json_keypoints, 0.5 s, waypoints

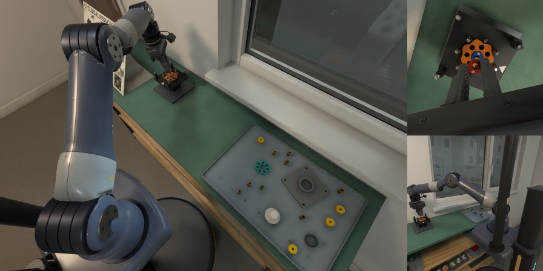R 575 406 135, 11 -14 -98, -76 -65 1, 19. Base. Camera 219 -229 691, 32 40 -86, 70 -71 -7
{"arm": {"points": [561.9, 422.0, 252.6, 589.9, 418.2, 134.4, 560.6, 392.9, 134.6]}, "base": [0.0, 0.0, 0.000]}

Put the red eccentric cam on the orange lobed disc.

{"arm": {"points": [561.9, 421.9, 221.6, 582.5, 411.5, 103.4, 566.9, 398.5, 103.5]}, "base": [0.1, -0.1, 0.000]}
